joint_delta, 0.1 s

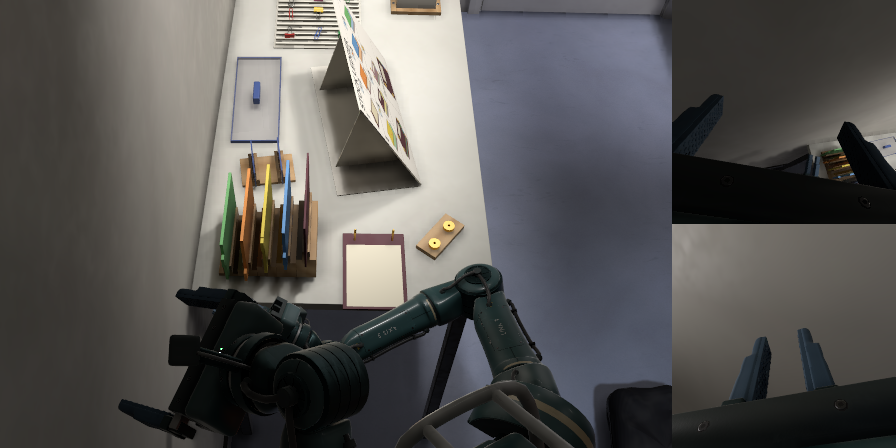R joints 59 52 -77 112 -52 -52 -138, 590 -176 187, 91 19 36, 27 39 -88, 27. L joints 162 9 -94 50 100 -99 53, 411 91 651, 85 4 -52, 16 -97 17, 110. Torso joints 265. Base. Camera 99 300 1331, 29 -51 -81, -86 -51 1

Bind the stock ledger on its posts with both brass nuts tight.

R427412532468449327554500 B500500500
